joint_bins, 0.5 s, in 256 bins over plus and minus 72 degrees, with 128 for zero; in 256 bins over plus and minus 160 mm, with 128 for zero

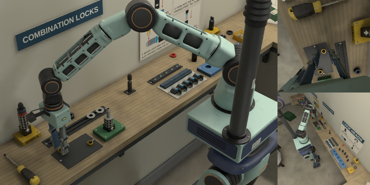R joints -39 56 20 75 -21 53 -27, 411 468 36, 0 -1 -100, 100 0 0, 35. Torso joints 417. Base. Camera -614 1102 1154, 56 -57 -60, -71 -71 0

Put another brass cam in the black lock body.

128 129 128 128 128 127 128 31 128 128 128 128
